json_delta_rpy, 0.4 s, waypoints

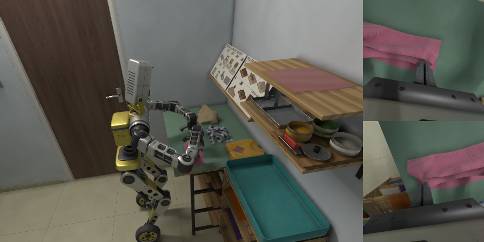R 407 -135 856, 0 0 -100, 0 100 0, 3. L 408 26 856, -1 0 -100, 1 100 0, 3. Base. Camera 158 -1208 1826, 12 84 -53, 98 -17 -5

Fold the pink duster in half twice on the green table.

{"right": {"position": {"x": -4.7, "y": -0.3, "z": 4.0}, "rotation": {"roll": 0.0, "pitch": 0.1, "yaw": 0.0}, "grip": 0.04}, "left": {"position": {"x": -5.0, "y": -0.2, "z": 4.1}, "rotation": {"roll": 0.1, "pitch": 0.1, "yaw": 0.1}, "grip": 0.05}, "base": {"forward": -0.1, "left": -0.1, "turn_left": 0.0}}
